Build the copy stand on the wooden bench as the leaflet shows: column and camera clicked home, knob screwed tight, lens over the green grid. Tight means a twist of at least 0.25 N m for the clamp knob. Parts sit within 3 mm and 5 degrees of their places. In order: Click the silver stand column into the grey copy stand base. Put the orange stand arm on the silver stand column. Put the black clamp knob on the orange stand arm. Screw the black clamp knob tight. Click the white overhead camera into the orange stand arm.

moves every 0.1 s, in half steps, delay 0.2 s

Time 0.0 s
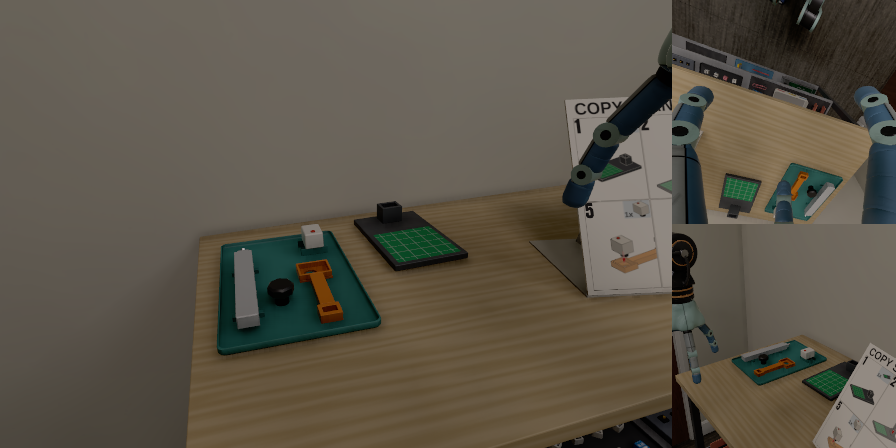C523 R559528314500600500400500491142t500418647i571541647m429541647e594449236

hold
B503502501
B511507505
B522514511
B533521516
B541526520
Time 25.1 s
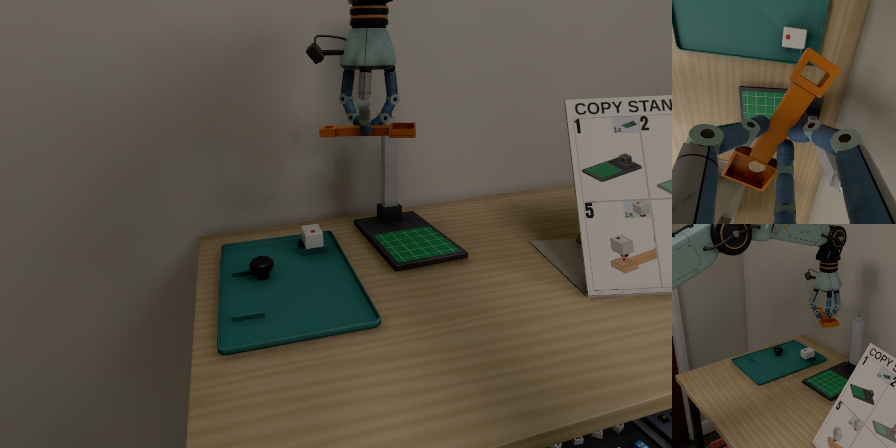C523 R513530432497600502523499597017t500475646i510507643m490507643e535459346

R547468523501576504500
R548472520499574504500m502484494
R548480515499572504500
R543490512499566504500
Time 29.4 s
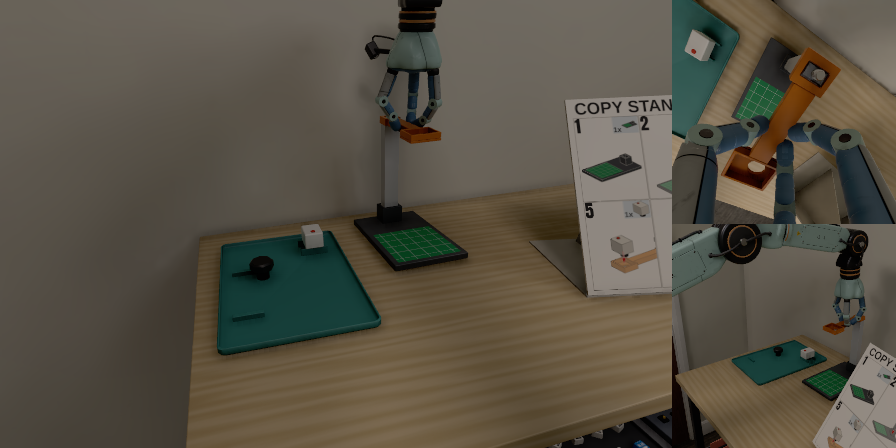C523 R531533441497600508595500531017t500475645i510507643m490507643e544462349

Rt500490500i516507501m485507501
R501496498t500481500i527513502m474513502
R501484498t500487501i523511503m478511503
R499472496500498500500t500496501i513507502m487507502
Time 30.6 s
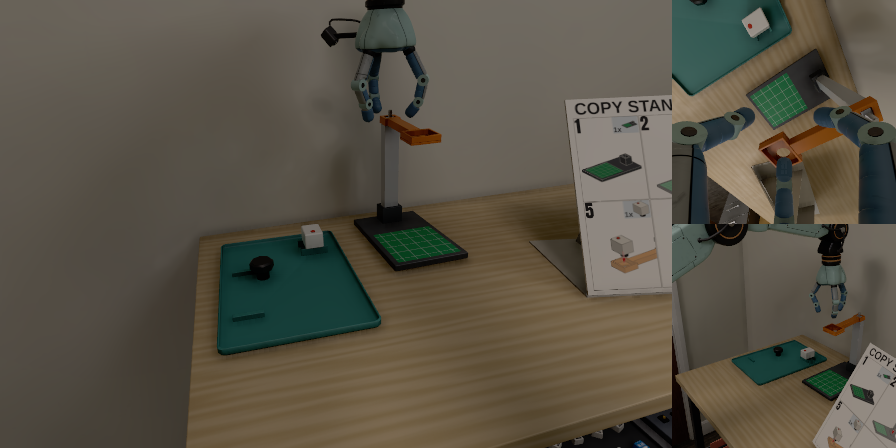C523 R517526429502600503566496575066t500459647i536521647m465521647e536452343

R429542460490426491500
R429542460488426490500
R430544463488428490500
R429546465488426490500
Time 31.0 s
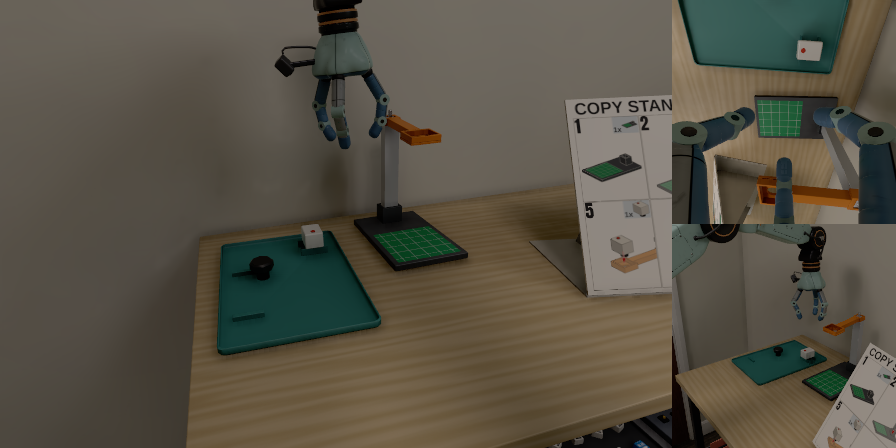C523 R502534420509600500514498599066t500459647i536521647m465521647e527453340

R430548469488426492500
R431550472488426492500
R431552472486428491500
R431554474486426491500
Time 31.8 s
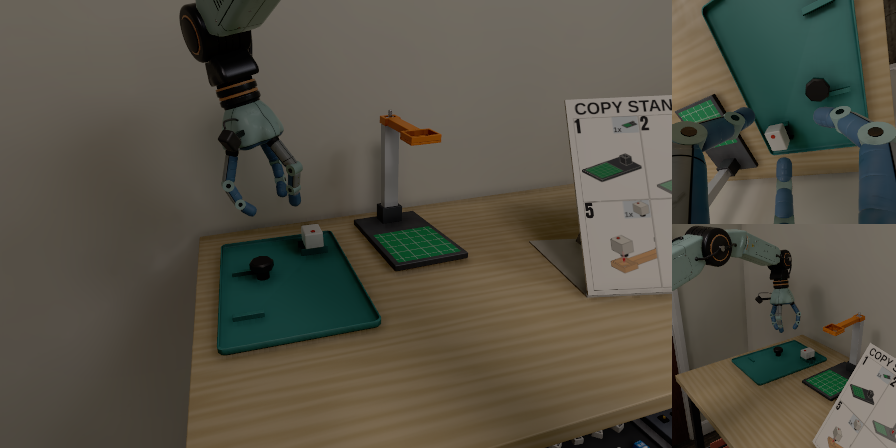C523 R470557406525597499415522547066t500459647i536521647m465521647e502477338

R473552491493462496500
R494536498496484499500
R500518500
hold
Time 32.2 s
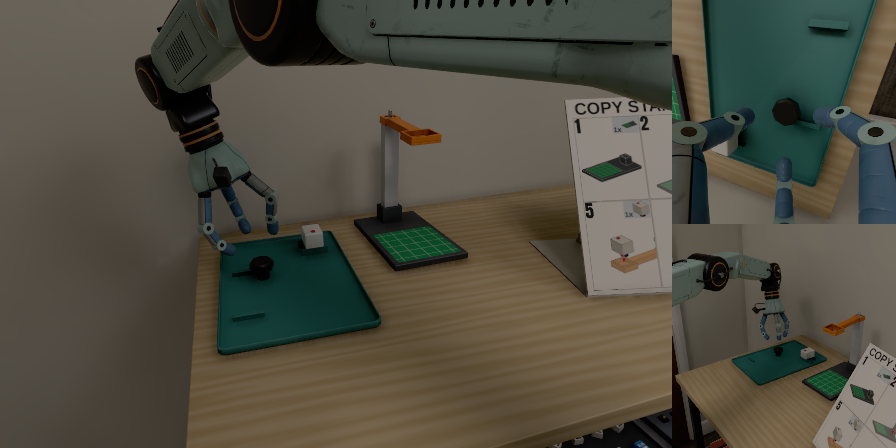C523 R462569403530595501405530512066t500459647i536521647m465521647e497492337

R500502500
hold
Rt500505500i496497500m504497500
R503506499
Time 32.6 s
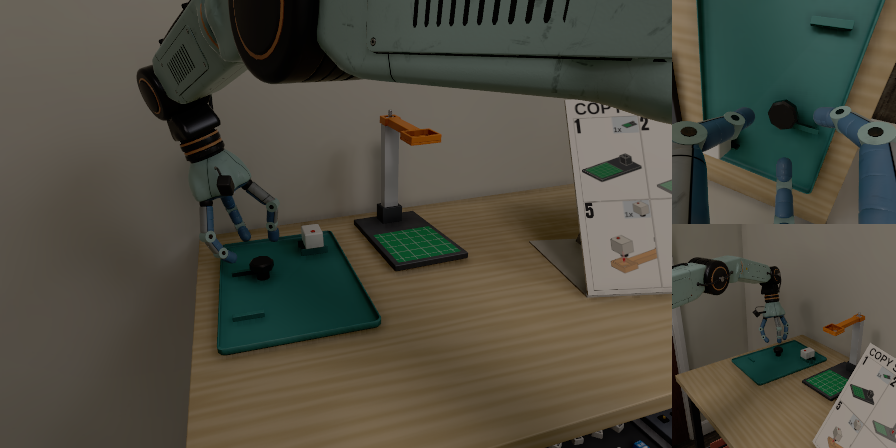C523 R462571403530595501405530511066t500459647i536521647m465521647e497492337

R507516498500498500500t500505500i496497500m504497500
R509524499t500505500i496498500m504498500
R511528499500498500500t500505500i495498500m504498500
R513532500t500505500i495498500m504498500
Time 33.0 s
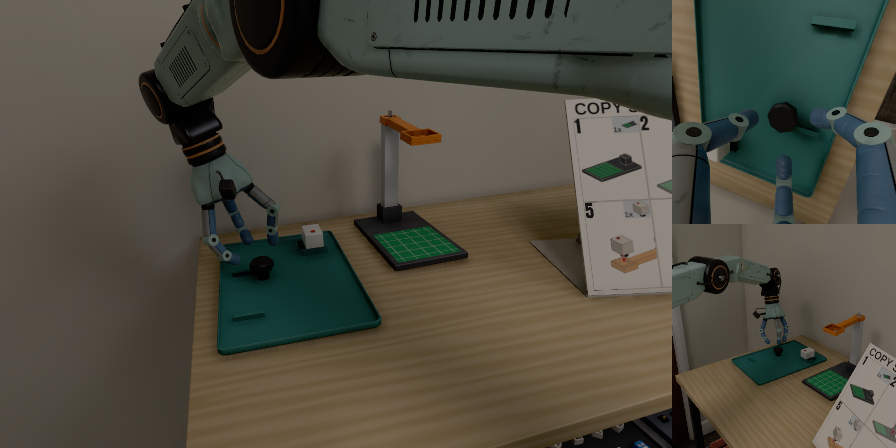C523 R463573403530595501405530510057t500464647i532518647m468518647e497491337

R511528499t500505500i496498500m504498500
R506520500t500505500i496497500m504498500
R504512501t500505500i496497500m504498500
Rt500505500i496497500m504497500
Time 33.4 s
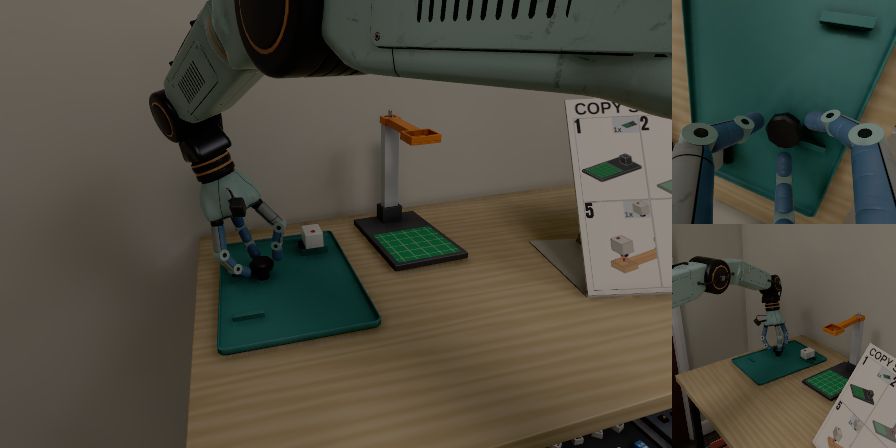C523 R465580403530595501405530509045t500471647i527516647m473516647e498492338

Rt500502500i496498500m504497500
Ri499500500m500499500
Rt500506498i492496497m507496497
Rt500513495i485492493m515492493
Rt500516493i481489490m520489490
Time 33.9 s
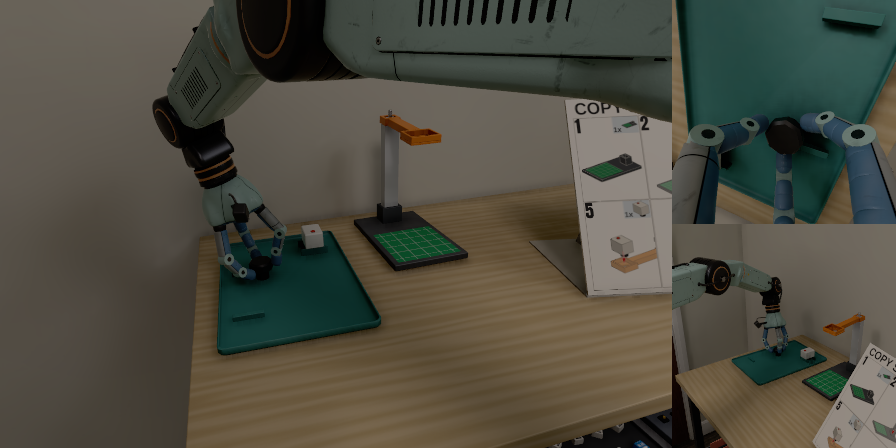C523 R465581403530595501405530509038t500474647i524513647m476514647e498492338

hold
Ri482489491
hold
hold
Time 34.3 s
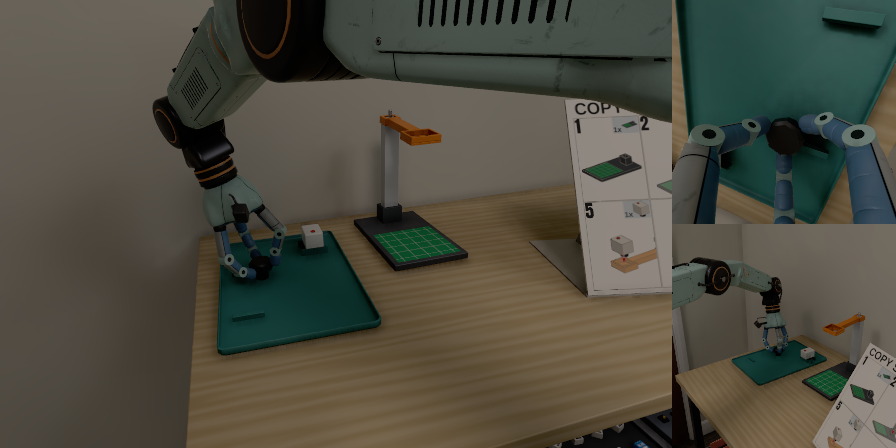C523 R465581403530595501405530509034t500476646i522513646m477513646e498492338

R500484500500498500500
R501466504500496500500
R506446521497486503500
R518434537494476506500
R530428552493466508500
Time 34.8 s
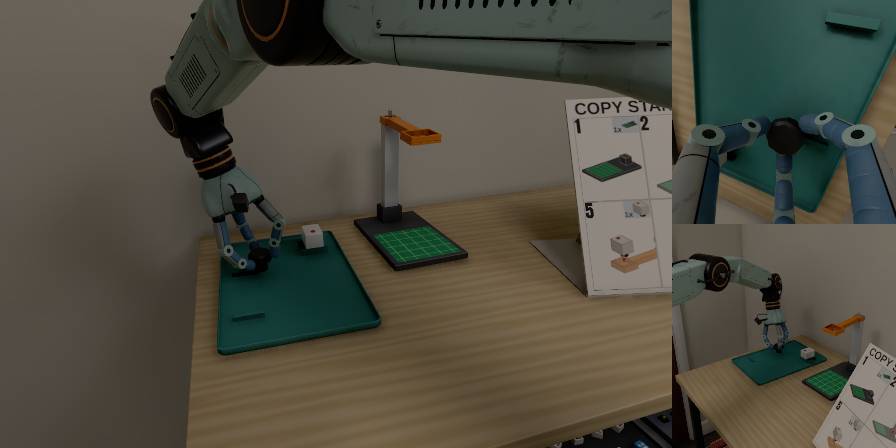C523 R465576404529596502405529506034t500476646i522513646m477513646e498490338

R540428559494458511500
R547430563495456509500
R551432565498456508500
R552438561498454508500
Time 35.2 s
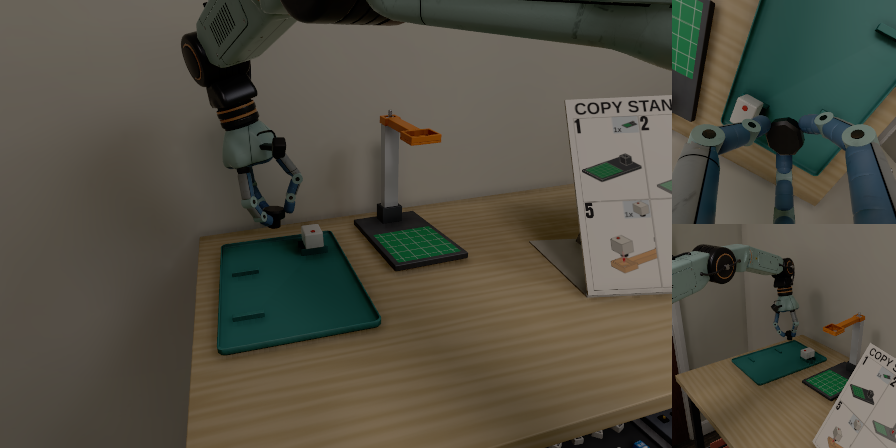C523 R472560416522597505405522479034t500476646i522513646m477513646e504483341

R554436559500452506500
R560438557503452505500
R563438554504452506500
R565438552505452504500
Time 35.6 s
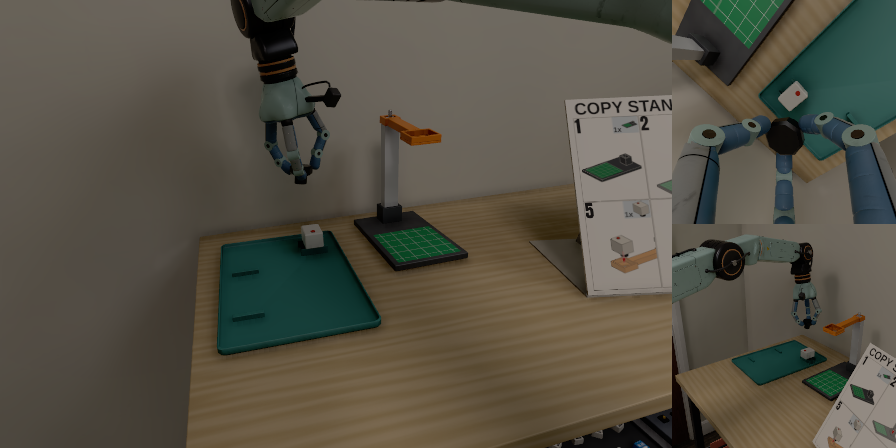C523 R486544431513599511420517443034t500476646i522513646m477513646e516477346

R568440549506452500500
R571440548509452499500
R571440546511452497500
R574442545512450495500
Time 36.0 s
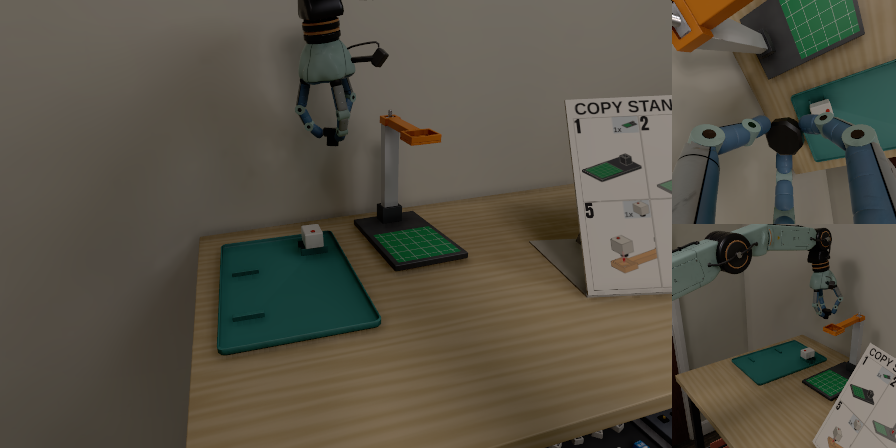C523 R499532441507598518442518421034t500476646i522513646m477513646e524472348

R576446543513450494500
R573456540513454492500
R564470535511460491500
R543494524508474494500
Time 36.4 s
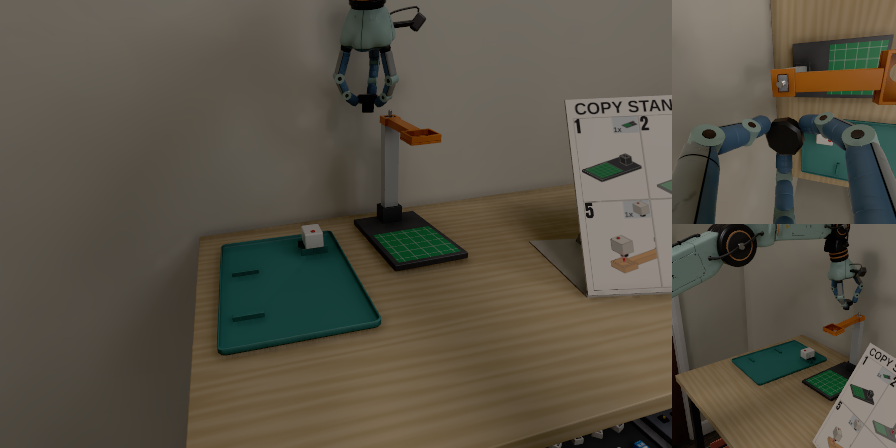C523 R515520451502596528476527407034t500476646i522513646m477513646e534466349

R520514515505488497500
R506514506
hold
R500500500500500500500
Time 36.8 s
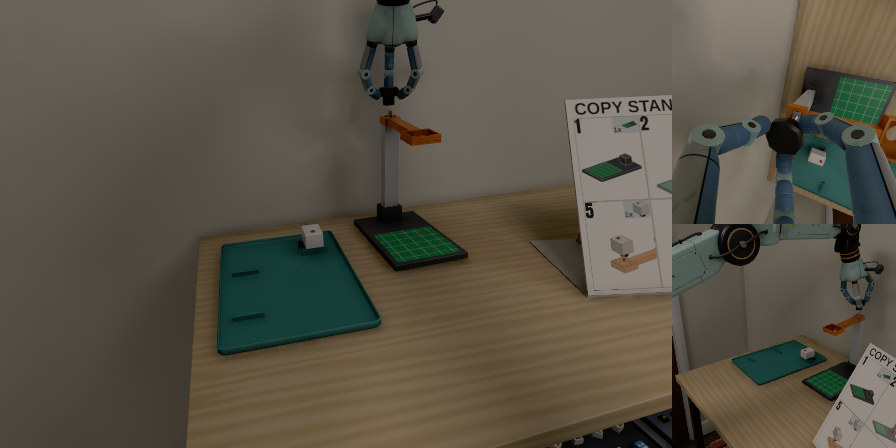C523 R523520455500594533493533406034t500476646i522513646m477513646e539464349

hold
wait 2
R502504501499500502500
R504508499
R504508499499500502500
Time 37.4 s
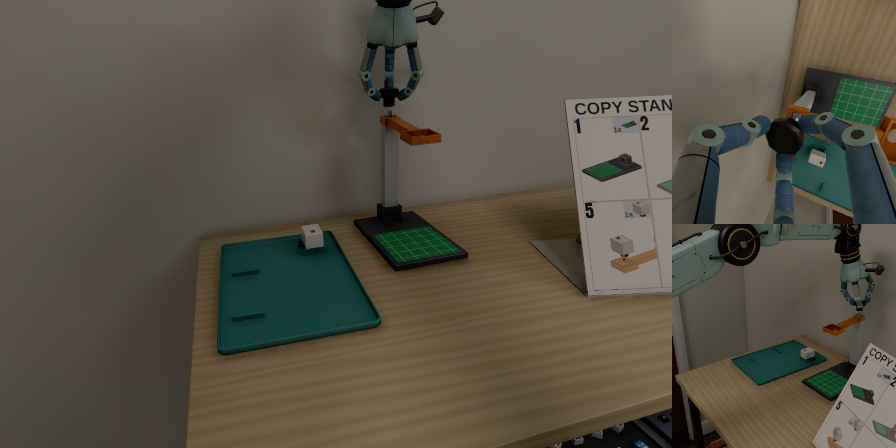C523 R523520456500594533493533406034t500476646i522513646m477513646e539464349

R502504501
R500506500
R500508500
R500508500
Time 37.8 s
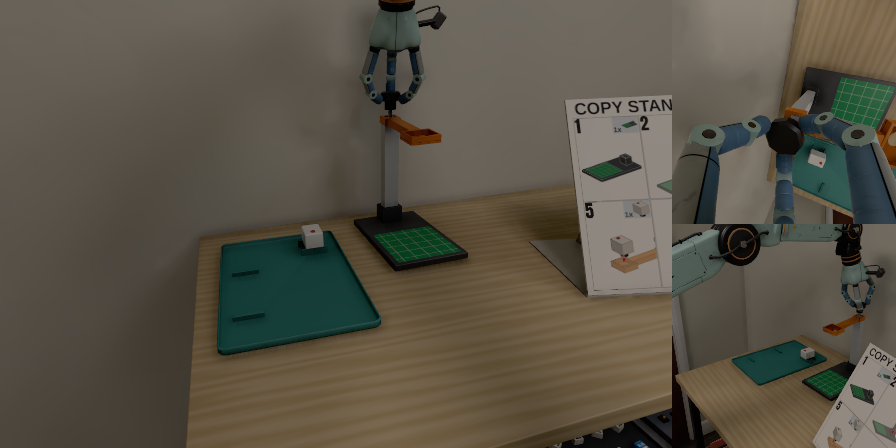C523 R524521456499595533492532406034t500476646i522513646m477513646e540464349

R500508500
R500508500
R500506500
hold
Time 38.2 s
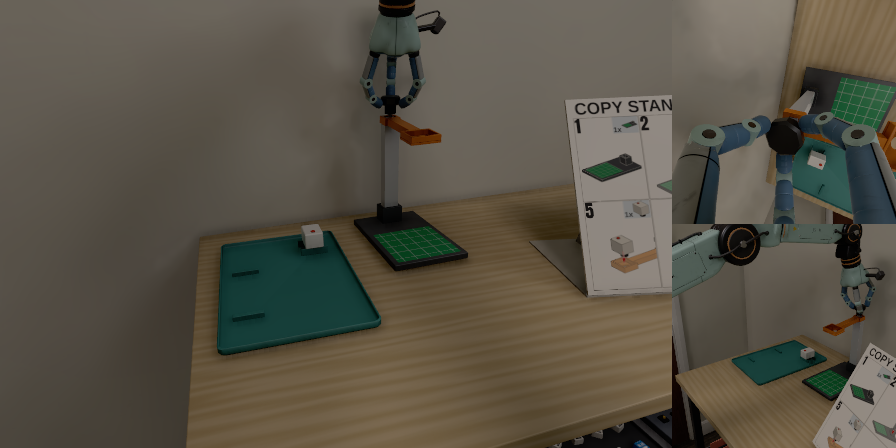C523 R524523456499595532492532406034t500476646i522513646m477513646e540464349

R500504500
hold
hold
R500500500
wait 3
R500502500499518508500t500513495i484491493m516491493
R500504500500540515500t500511495i487493494m514492494
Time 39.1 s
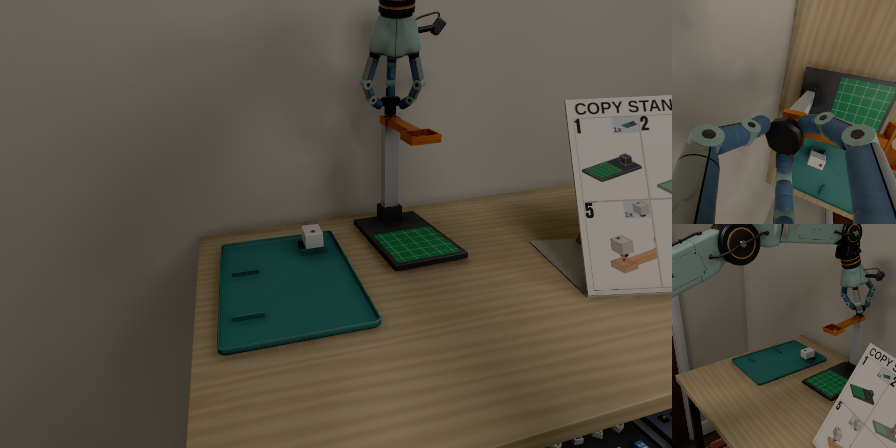C523 R524524456499595533492532406034t500476646i522512646m477513646e540464349

R501506498497562522500t500509496i488495495m511493495
R501506498497580530500t500508497i490496496m510493496
R500504500495596536500t500509497i489496497
R500504500494606538500t500513495i486494495m515491493
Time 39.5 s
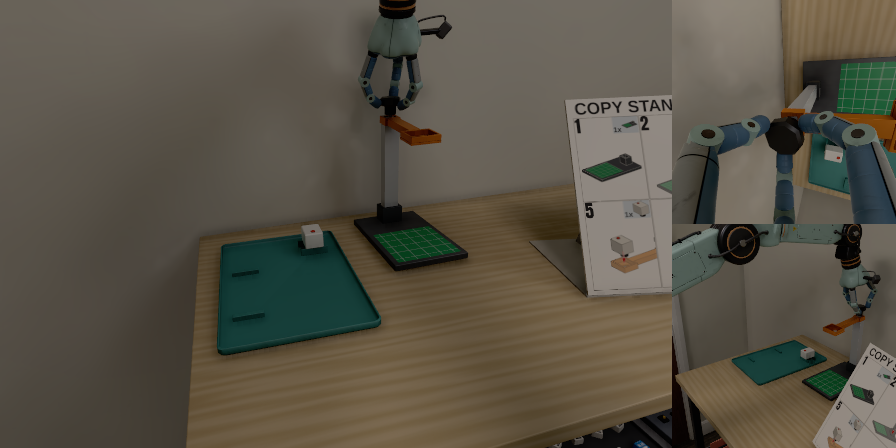C523 R524524455498595533463530412035t500475646i522512645m477514646e540463349

R500504500494610540500i485494495m516489492
R500502500495610541500i487495496m515489493
R498502499495612541500t500510497i487496496m513488493
R498500499494610540500
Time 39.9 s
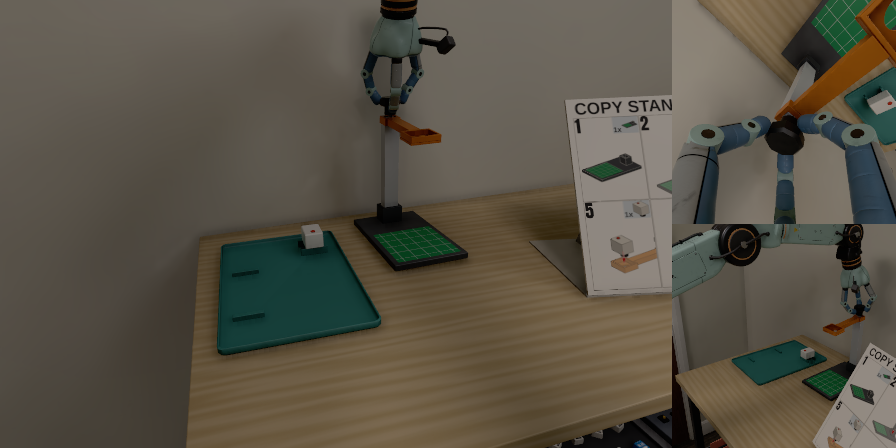C523 R525524455497595531407509464034t500477645i522511645m477515647e541464350

R498500499494610540500t500507498i488497496m511487493
R499500502496608539500t500506498i489498496m510488494
R502496501496610539500t500505498i492500497m508490495
R503496499494610538500t500504499i494502498m506493497
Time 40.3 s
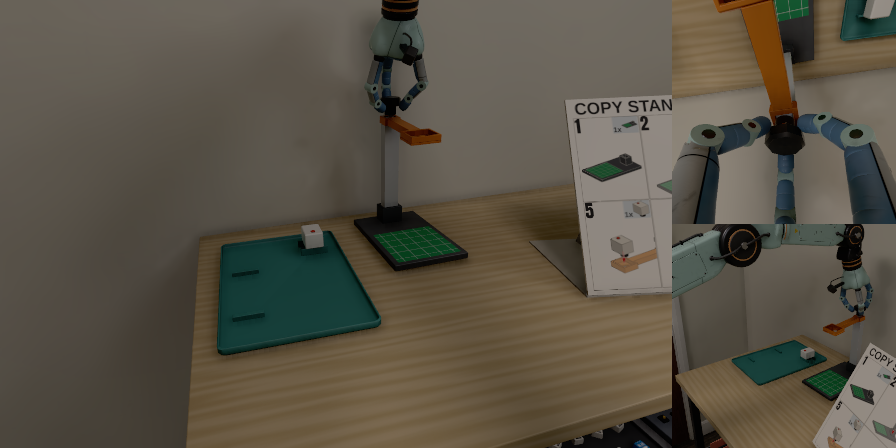C523 R524525455496595531413481546034t500477646i522511646m477515647e541464350

R503496499494610538500t500502499i494502498m505494497
R503498499495610536500
R503498499494612538500t500503499i494499498
R503500499492608537500t500505499i491497497m507493497
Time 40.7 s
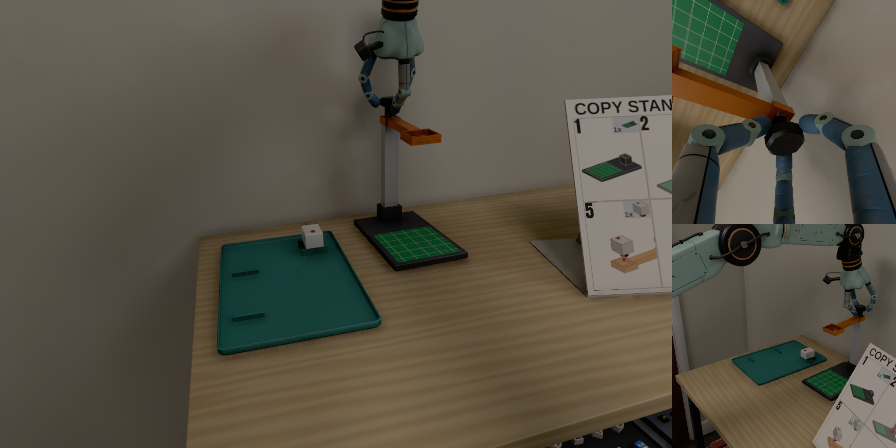C523 R524525455495595531483468593035t500477646i522513646m477514646e541464349

R503500499493608536500t500508497i488494495m509492496
R501500498495610536500t500509497i487494495
R501498498495608536500t500508497i488496496m507493498
R501496498494610538500t500507497i489497496m506494498
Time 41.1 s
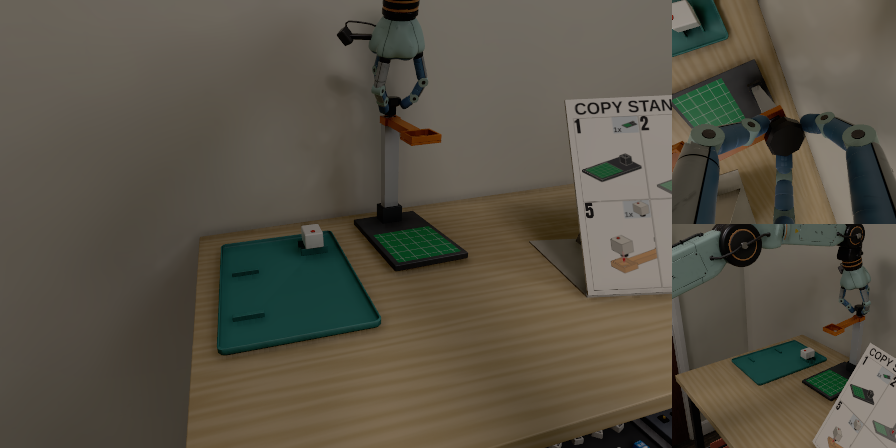C523 R524525455495595531566480573035t500475646i523513647m479513645e541464350

R501496498494610538500i490497497m504496499
R501494498494608538500t500505498i494498498m501499500
R501496498494610538500t500505498i496498498m501500500
R503498499493610536500t500504499i497499499m500499500
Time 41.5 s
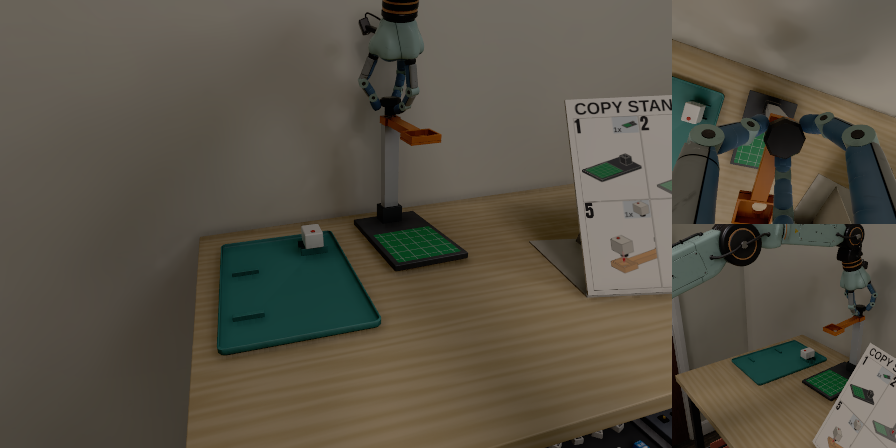C523 R524525455495595531599509489034t500475647i522513646m479511645e541464349

R501498496493610536500t500504499m500499500
R501500498495602534500t500505498i496499499m501498499
R501498498497564522500i497499500m501499500
Rt500505498i498499500m500499500
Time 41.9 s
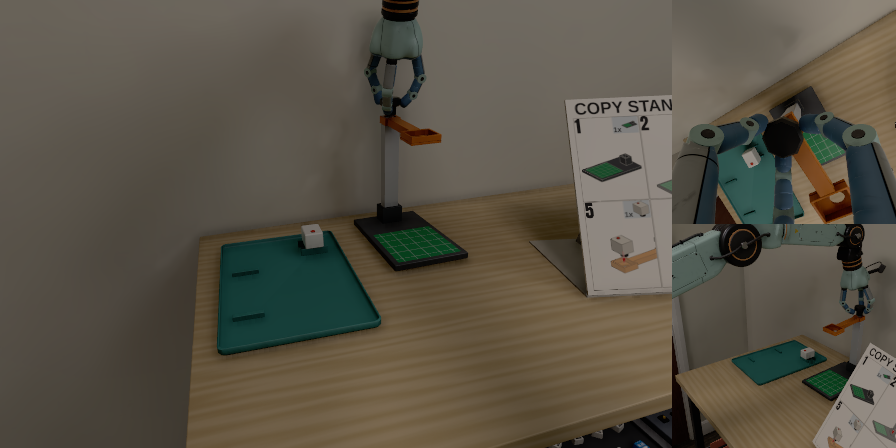C523 R524525455495595531562527426036t500473647i523513646m478512646e541464350

hold
R503498499500500500500i498498499
Rm500500499
Rt500503499i499499500
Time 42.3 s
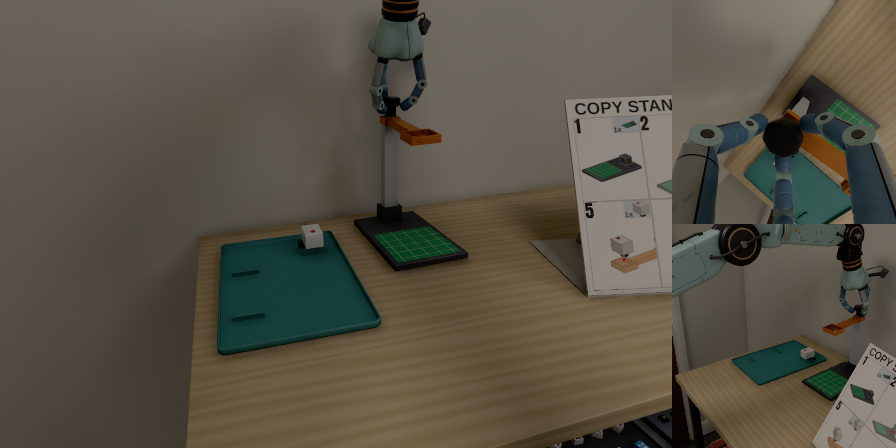C523 R524525455495595531535531412036t500473647i523513646m478512646e541464349

R501498498501496498500t500501500m501500500
R501498498501488496500t500499500i501501500m499500500
R501498498503468490500t500497500i503502500m497501501
R503498499504446482500t500495499i505503500m495503500
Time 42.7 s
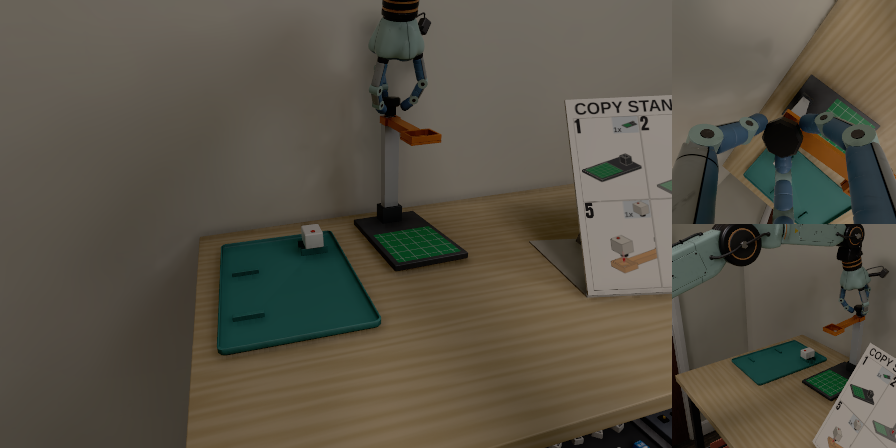C523 R524525455495595531536531412037t500473647i523513647m477512646e541464349

R500498500504420474500t500494499i505503500m495504500
R499498502504402468500t500497499m497503500
R500498500507396466500
R500500500507392464500t500501500
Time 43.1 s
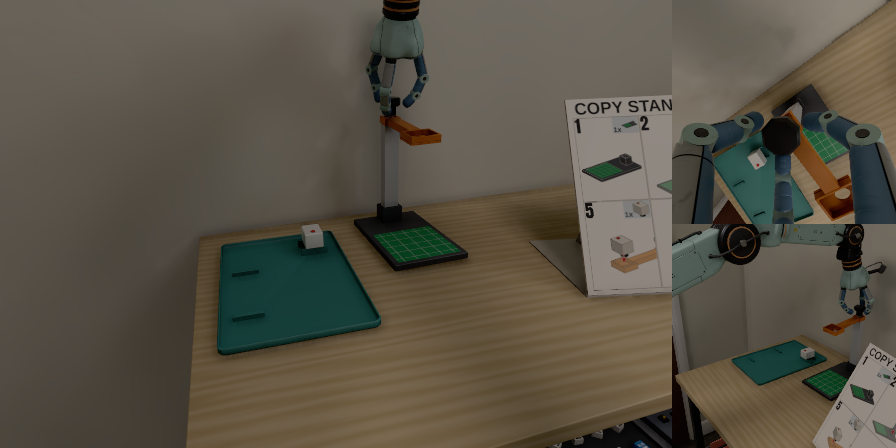C523 R524525455495595531571525435047t500467647i527516647m473514646e541463349

R502498501507394464500
R500498500505396464500
R500498500505394464500
R500500500505392466500
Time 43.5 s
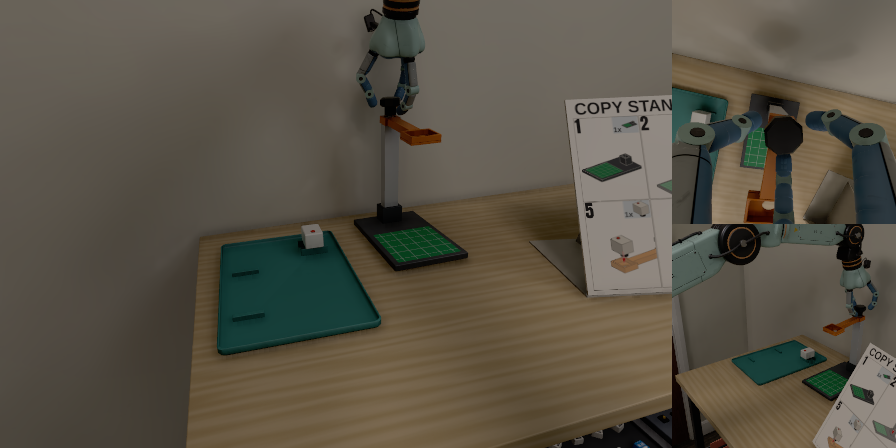C523 R524524455495595532600502509050t500467647i528517647m472516646e541463349

R500500500507392466500
R500500500507394464500
R500500500507394464500
R500500500505392464500
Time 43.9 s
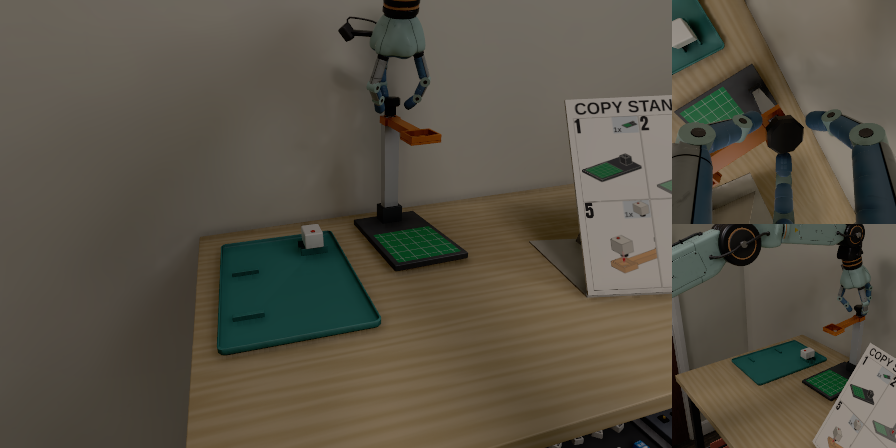C523 R524524455495595531559478577049t500467647i528517647m472516646e541463349

R502500501505396464500
R500500500507394464500
R498500499507394464500
R500500500505394464500
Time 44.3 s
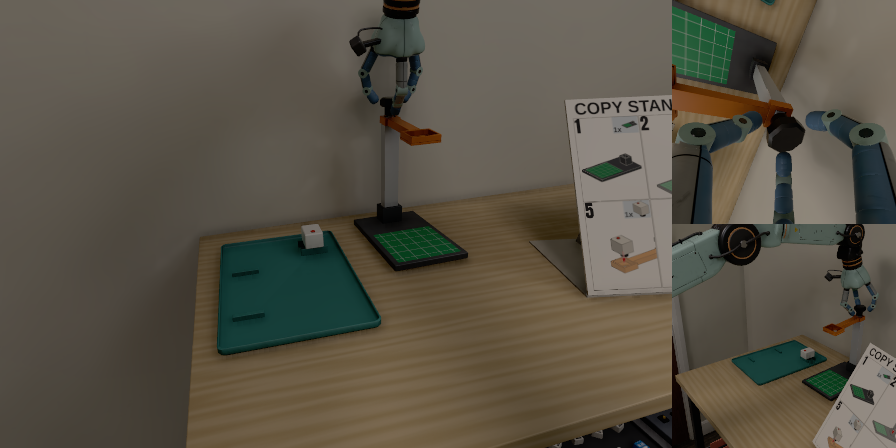C523 R525524455495595531478468592049t500467647i528517647m472516646e541464349

R500500500505392464500
R500500500505394464500
R500500500507394464500
R500500500507394464500
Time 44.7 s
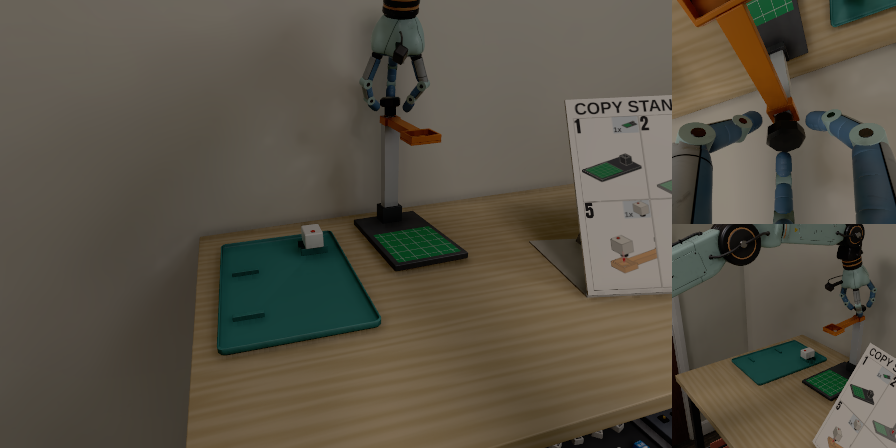C523 R524524455495595531412481543049t500467647i528517647m472516646e541464349

R500498500505396464500
R500500500505394464500
R500502500507394466500
R500500500507394466500
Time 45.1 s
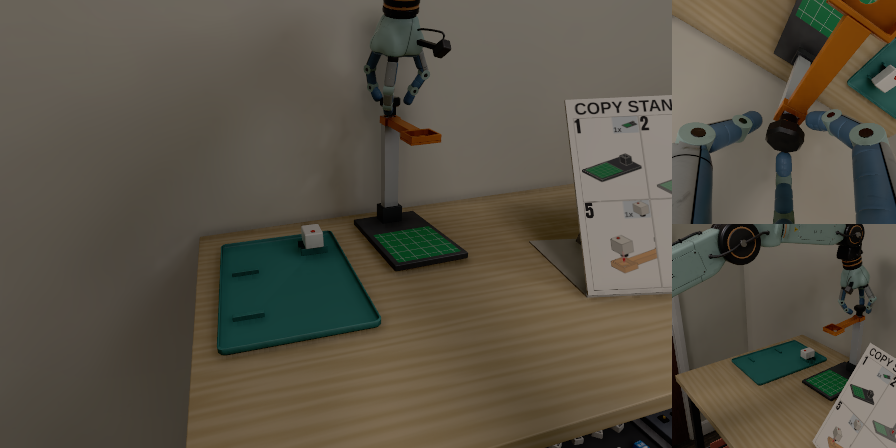C523 R524524455495595531407507464049t500467647i528517647m472516646e541464349

R500500500507396464500
R500500500507400466500
R500498500503438478500
R500500500501480492500
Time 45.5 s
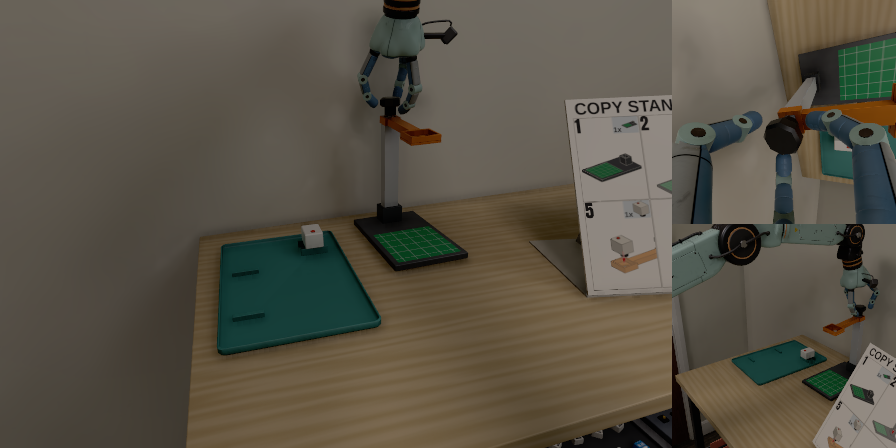C523 R524524455495595531466528410049t500467647i528517647m472516646e541463349

hold
hold
Rt500505500i496498500m504498500
R500500500499502502500
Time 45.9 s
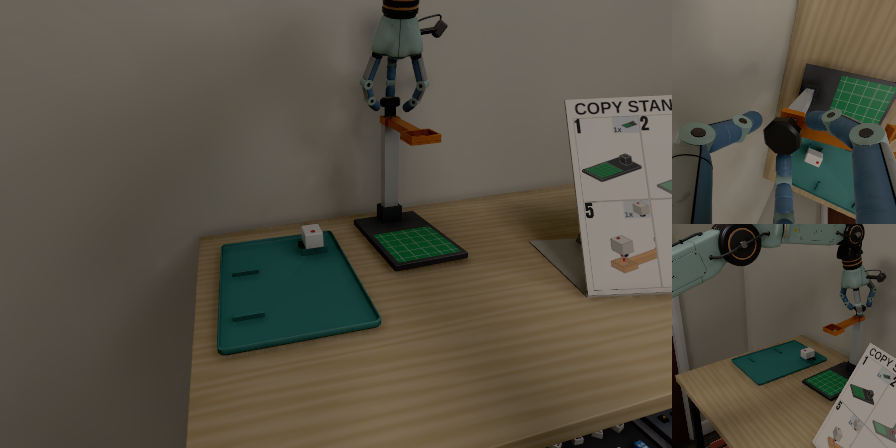C523 R524524455495595531495531405049t500467647i528517647m472516646e541464349

R500500500501506503500t500505500i496498500m504498500
R502500501501512504500t500501500i499499500m501500500
R500500500498524508500t500508498i491495497m509495497
R500500500496540513500t500516494i481489491m519489491
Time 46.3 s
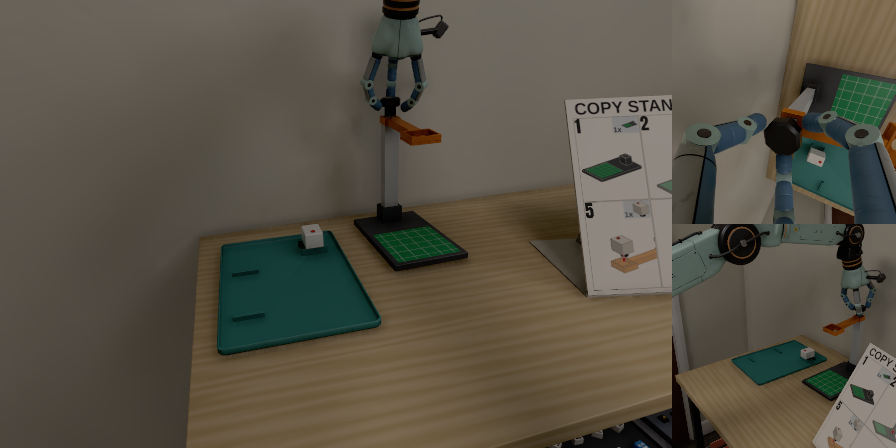C523 R524524455495595532491531405041t500472647i525515646m476514646e541463349

R500502500497566522500t500522490i474485485m526484485
R500500500495588528500t500515493i483490492m517488491
R500498500494598532500t500510496i489493495m512490494
R500498500495600534500i490494496m511490494
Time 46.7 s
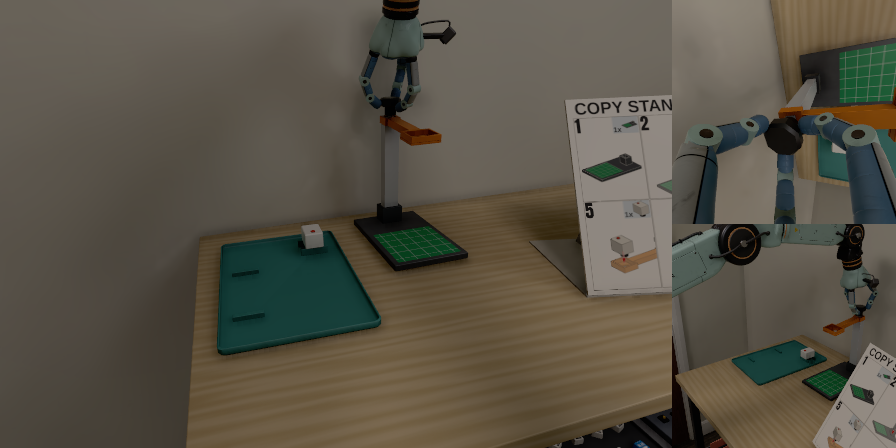C523 R524524455495595532451525417034t500475646i521512645m479514646e541463349

R501498498495600536500t500509497m511489494
R501500498495600536500i488494496m511488494
R500500500493600534500
R500498500493602536500
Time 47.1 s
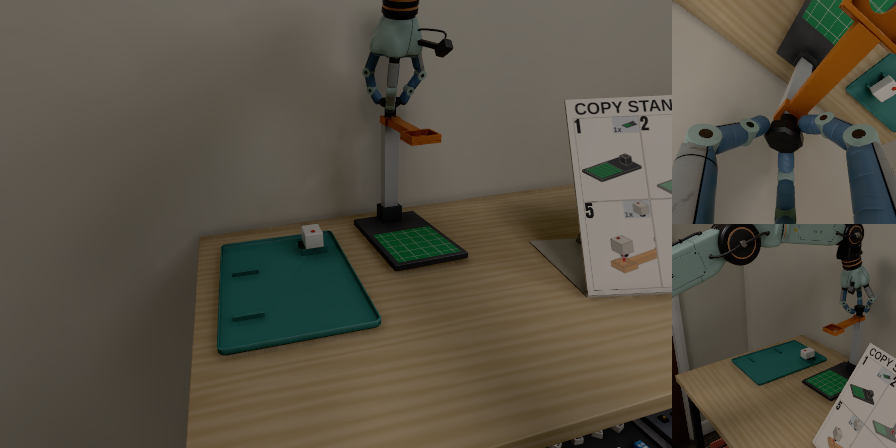C523 R524524455495595531404504474035t500475645i522512645m478515647e541464349

R500500500495602536500t500507498i488495495m512487493
R502500501495598534500t500506499m511487493
R499502502495600534500t500505499i488495495
R499504502495602536500t500506499i486494494m512488493
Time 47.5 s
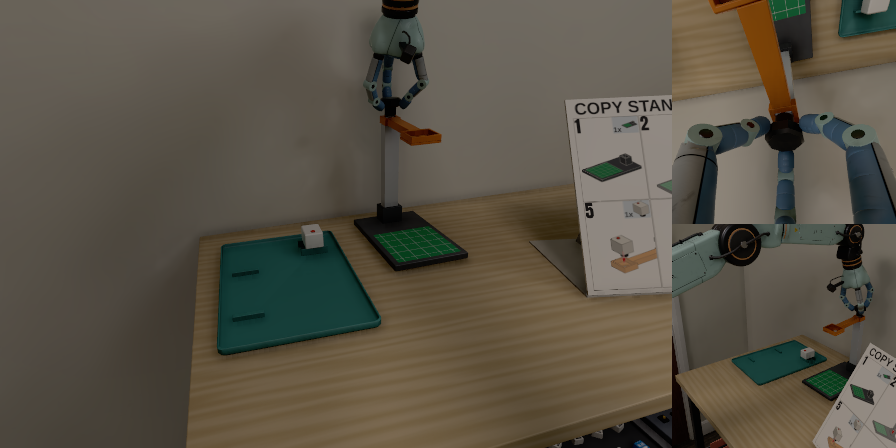C523 R524524455496595531415480548035t500476645i522513646m478515647e541464350

R499506502495602536500t500507498i484494493m512488493
R501506503495600534500t500509497i482492491m514488492
R501506503495600534500m513488493
R499508502495598536500i481492491
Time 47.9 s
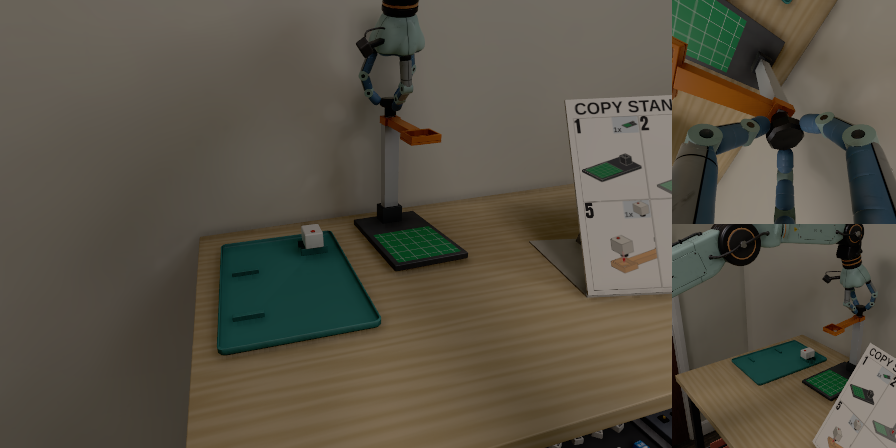C523 R524524455496595531479469593034t500476645i523513647m479514645e541464349

R501510503495600536500t500511496m513487493
R501510503493602536500i483492492
R499510502493600534500t500513495
R499510502493600534500m510488495
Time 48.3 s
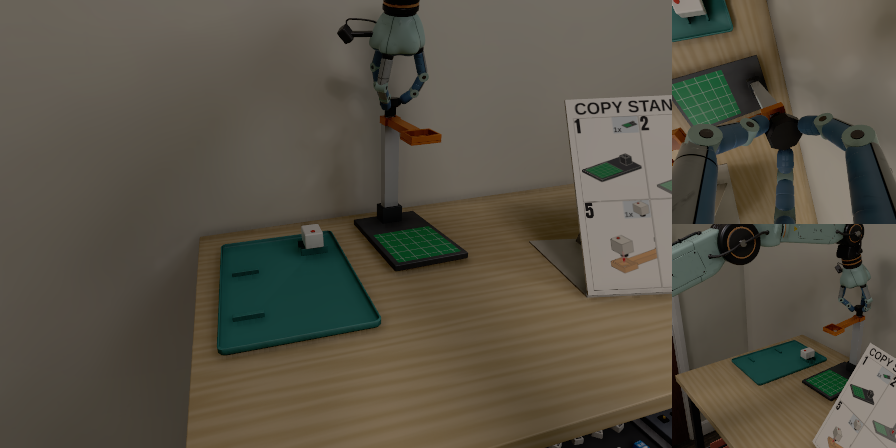C523 R525523455495595531564479574032t500475646i521512645m481513643e541464349

R499510502495600534500m509489496
R499510504495600536500m507489498
R499510504495598536500
R498510506493600536500
